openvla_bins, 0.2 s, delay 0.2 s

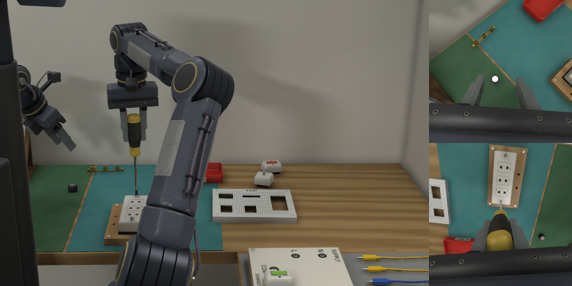R -184 -18 1530, 0 93 35, -98 7 -19, 29. L -375 -2 1657, 39 65 65, 70 26 -67, 50. Base. Camera 726, 0 -94 -35

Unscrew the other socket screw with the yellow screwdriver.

128 128 128 128 57 101 0 128 128 128 128 128 128 117 128 128 128
